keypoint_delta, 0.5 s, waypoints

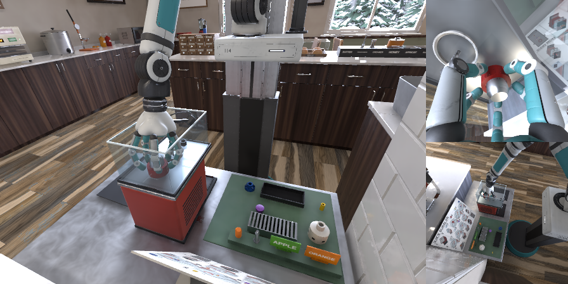R -171 339 448, -9 97 -23, -47 -25 -85, 62, tips 0 -40 145, 35 -14 145, 28 25 146, -21 34 146, -40 -6 146. Base. Camera 576, -2 53 85, 100 4 0

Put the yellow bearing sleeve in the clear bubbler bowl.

R510399500490494479513507521t500512501i490506501m486494501r506487500l514497501 B500500500
